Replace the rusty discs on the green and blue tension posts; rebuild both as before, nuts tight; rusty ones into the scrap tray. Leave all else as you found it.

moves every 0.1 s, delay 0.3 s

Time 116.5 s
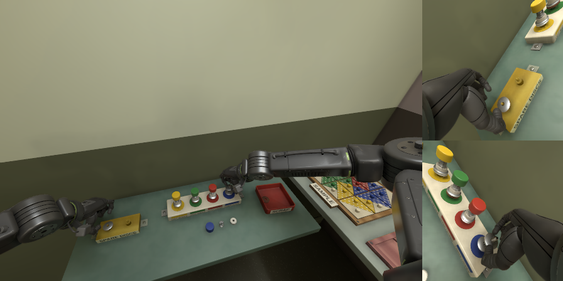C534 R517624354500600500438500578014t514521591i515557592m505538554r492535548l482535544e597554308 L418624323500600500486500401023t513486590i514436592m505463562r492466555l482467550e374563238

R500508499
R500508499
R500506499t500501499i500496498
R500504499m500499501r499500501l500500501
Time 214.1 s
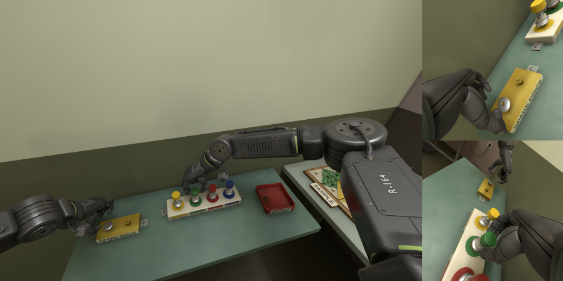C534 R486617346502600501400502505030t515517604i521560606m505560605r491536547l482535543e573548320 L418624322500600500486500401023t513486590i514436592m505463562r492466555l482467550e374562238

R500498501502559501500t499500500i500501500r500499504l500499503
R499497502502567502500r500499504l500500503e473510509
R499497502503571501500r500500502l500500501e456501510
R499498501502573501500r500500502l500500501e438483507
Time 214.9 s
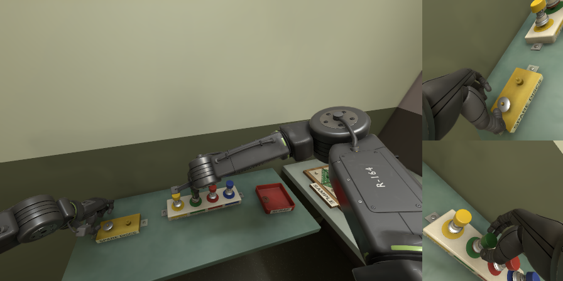C534 R486617346500600498480502598032t513517604i520562606m505562605r492534555l482533548e562544322 L418624323500600500486500401023t513486590i514436592m505463562r492466555l482467550e374562238

R500497500501558499500e438482481
R500497500501543500500t500504501i500493500m500495500e456489484
R500497499500525500500t500499500i500493500m500495500
R500498499500512500500i500493500m500497500
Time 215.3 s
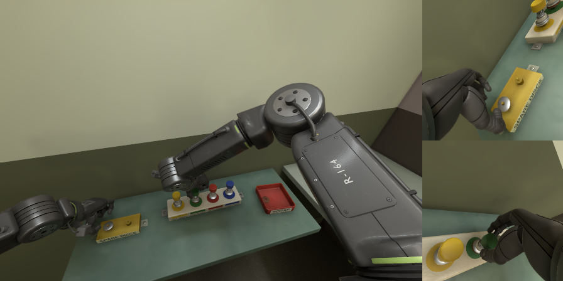C534 R487618346500600499557501582030t513518604i520561606m505561605r492534556l482533550e537532319 L418624323500600500486500401023t513486590i514436592m505463562r492466555l482467550e375562238

Rt500506499i499497499m500497499
Rt501512497i499495497m500495497r500500498l500501498
Rt501517496i498493497m500493497l500500498
R501499499500499500500i499491497m500492497r500500497l501500498
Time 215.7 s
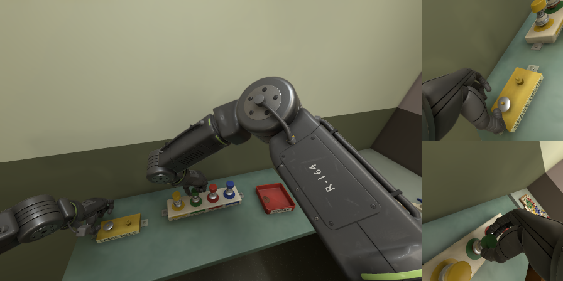C534 R486617346500600500583500556024t513519605i521554606m505556606r492534556l482532550e526529315 L418624323500600500486500401023t513486590i514436592m505463562r492466555l482467550e375562238

R501499499500490500500t501513497l501500498
R502499499500479500500r500500498
R502499499500462500500r500500498l500500498
R502499499500446500500e537493507
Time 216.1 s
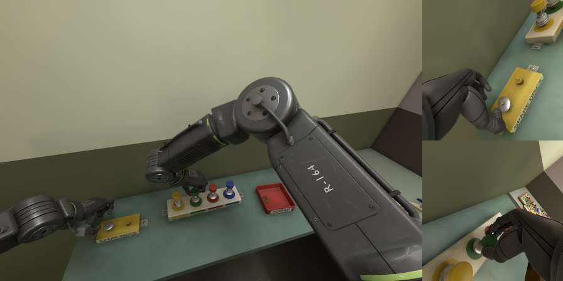C534 R486617346500600500584500555021t513522604i520554605m505556606r492534554l482533548e525530315 L418624322500600500486500401023t513486590i514436592m505463562r492466555l482467550e375562238

R501499499500435500500t501514496i498492498r500500498l500500498e553500512
R501499498499430500500e569514516
R501499498500429501500i498493498r500500498l500501498e580528515
R501499498500428501500e583535510
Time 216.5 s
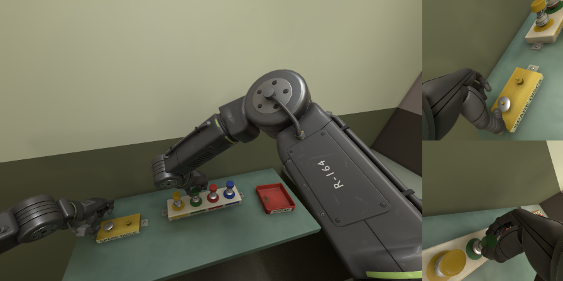C534 R486617346500600500559500581021t513521604i521553605m505555605r492533551l482533546e531527315 L418624323500600500486500401023t513486590i514436592m505463562r492466555l482467550e375562238

R502499499501428501500e573532503
R502499499501428501500i499492497r500501499l500501499e560524497
R503499499501435501500
R503499500500443502500
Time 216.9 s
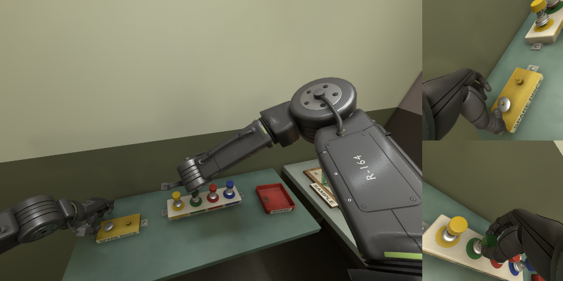C534 R486617345501600499484502599021t513521604i520554606m505556605r492533549l482534544e554533320 L418624322500600500486500401023t513486590i514436592m505463562r492466555l482467550e374562238

R502499500500450502500e510499497
R501498502501453502500t499512497r500501499e515523501
R500499502501453502500e519550504
R501499501500452502500
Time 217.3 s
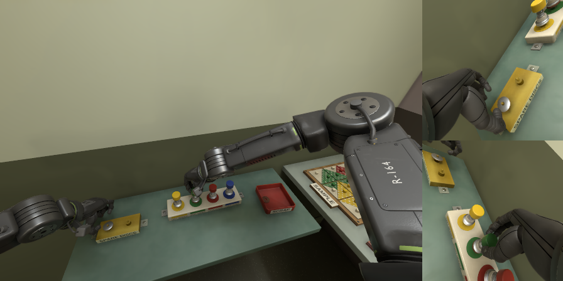C534 R486617345502600499420502560021t513523604i520555605m505557606r492534548l482535543e569537319 L418624322500600500486500401023t513486590i514436592m505463562r492466555l482467550e374562238

R502499501499446502500
R502499501498438502500t499514496r499501499
R501499500498440502500
R501498500498448502500t498512497m500494498e465517508
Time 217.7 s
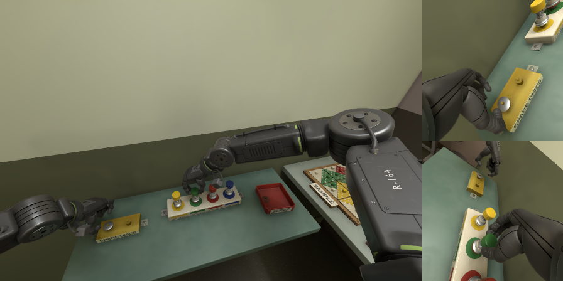C534 R486617346502600501401502512021t513521604i520554605m505555605r492535547l482535543e573547320 L418624323500600500486500401023t513486590i514436592m505463562r492466555l482467550e374562238

R501498500499466502500t499505499i499496499m500497499
R501498500499485501500t500499500i500501500m500499500r501499500
R501499500499503501500t500499500m500501500
R501499500500515500500t499498500i500501500m500501500
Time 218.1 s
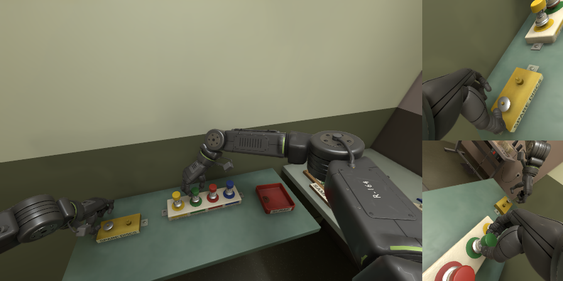C534 R486617346501600501414501449021t514522604i521555605m505556605r491536547l482535543e567559322 L418624323500600500486500401023t513486590i514436592m505463562r492466555l482467550e374562238

R501499500500532500500t499498500i500502500m500502500e522490496
R501500499500549500500t500496500i500503500m500504500
R501499499500557500500t499497500i499505499m500504499r500500503l500498502
R501499498500557501500r500499503l500498505e517460492
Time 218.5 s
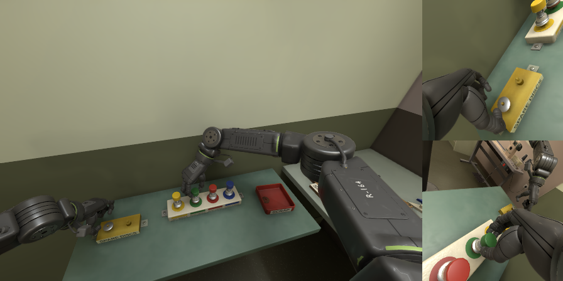C534 R486617346500600500417500444024t514520604i521557606m505558606r492535547l482535543e565559322 L418625322500600500486500401023t513486590i514436592m505463562r492466555l482467550e374562238

R500498498500553502500i499502500r499499506l500499503
R500498497500550502500l500500502e497460495
R500498497499548502500r500500502l500500501e499486498
R500498498500549502500i500499500r500500502
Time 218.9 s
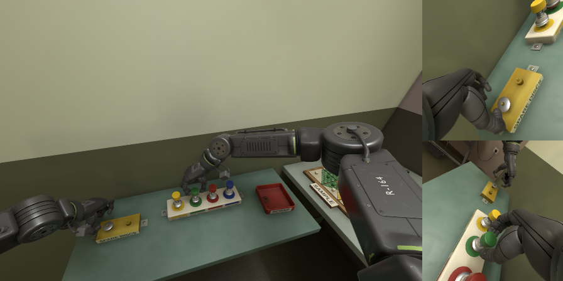C534 R486617346502600501400502497032t513517604i520562605m505561605r492534549l482533545e573551320 L418624322500600500486500401023t513486590i514436592m505463562r492466555l482467550e374562238

R500498500501555501500l501500501
R499498501502563501500r500500502l501500501
R499498501502569501500l500500501e464506510
R499498501502572501500l500500501e448493509
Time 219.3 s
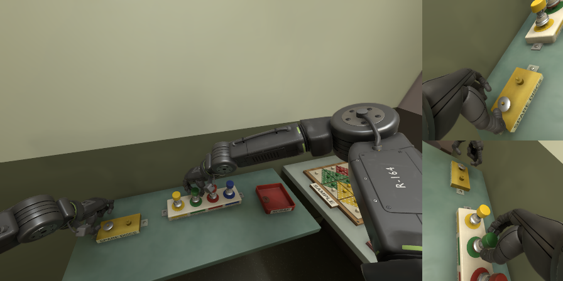C534 R487617345502600499414502550033t513517604i520562605m505562605r492534553l482533547e573543319 L418624323500600500486500401023t513486590i514436592m505463562r492466555l482467550e374562238

R499498500502573500500l500500502e432476505
R500498500502573499500e420464497
R501498500502573498500e415462489
R501497500502573498500t500501500i500499500m500499500e418467482
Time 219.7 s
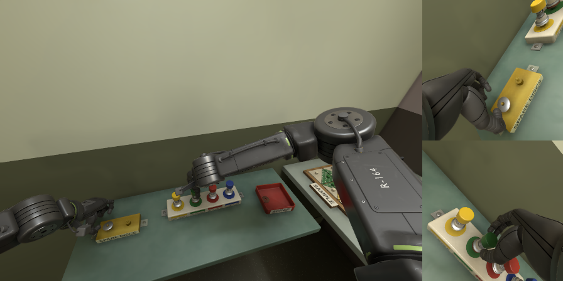C534 R486617345500600498470502595032t513517604i520562605m505562605r492534555l482533548e564544322 L418624323500600500486500401023t513486590i514436592m505463562r492466555l482467550e374562238

R501496500502564499500t500505500i500495500m500496500e431477480
R500496499501552499500e447486482
R500497499501533500500t500504500i500495500m500496500e466492487
R501498499500518500500t500499500i500495500m500496500
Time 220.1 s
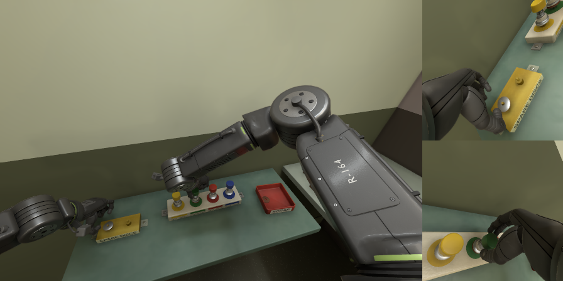C534 R486618346500600499549501587032t513517604i520562605m505562605r492534555l482533550e539534320 L418624323500600500486500401023t513486590i514436592m505463562r492466555l482467550e375562238

R501499499500507500500i500495500m500496500
Rt500503500i500499500m500499500
Rt501509499i499497499m500498499r500500499l500500499
Rt501515497i499495498m500495498r500500497l501500498
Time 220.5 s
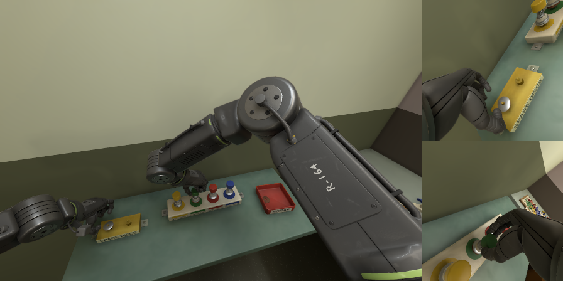C534 R486617346500600500583500556024t513520605i520556605m505557605r492534555l482533550e526529315 L418624323500600500486500401023t513486590i514436592m505463562r492466555l482467550e375562238

Rt501515496i499493497m500493497
R501500499500499500500t501515496i499490497m500491497l501500498
R502500500500491500500r500500498l500500498
R502499500500479500500r500500498l500500498
